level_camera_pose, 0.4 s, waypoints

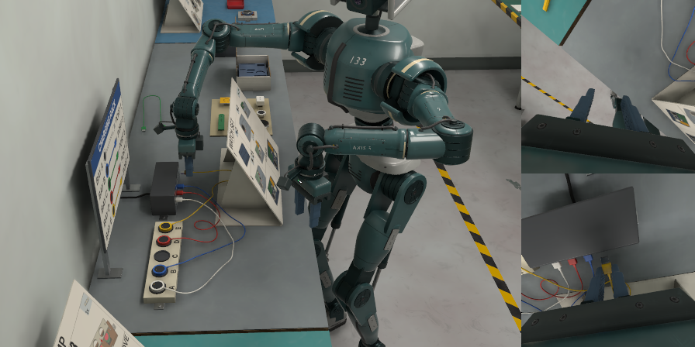R -209 1025 1550, -1 100 0, -3 0 100, 14. L 113 905 1174, -1 100 -1, -52 0 85, 48. Base. Camera 1951, 0 56 83, 100 0 0
R448756637499600500497500600014 L528726543499600499448500585048 B500500500

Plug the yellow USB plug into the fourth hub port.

R448763637500600499497501600000 L528726544500600499448500586048
